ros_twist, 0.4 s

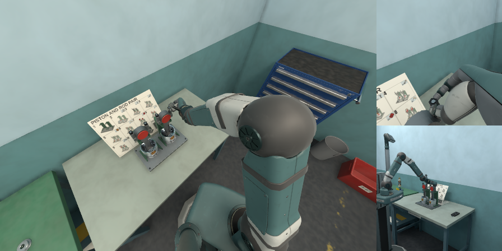R 406 520 307, -10 77 -63, 99 12 0, 3, tips 12 33 123, 16 58 126, 6 45 62. Base. Head 26 55. Camera 4 205 842, 51 25 -82, 44 -90 0

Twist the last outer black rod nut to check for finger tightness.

twist: {linear: {x: 0.000, y: 0.000, z: 0.000}, angular: {x: 0.00, y: 0.00, z: 0.00}}
gripper: {position: 0.009}
thumb: {thumb_x: -0.031, thumb_y: -0.096, thumb_z: 0.040}
index: {index_x: -0.017, index_y: 0.097, index_z: 0.047}
middle: {middle_x: 0.000, middle_y: 0.000, middle_z: 0.000}
cmd_vel: {linear: {x: 0.000, y: 0.000}, angular: {z: 0.000}}
head: {pan: 0.00, tilt: 0.00}
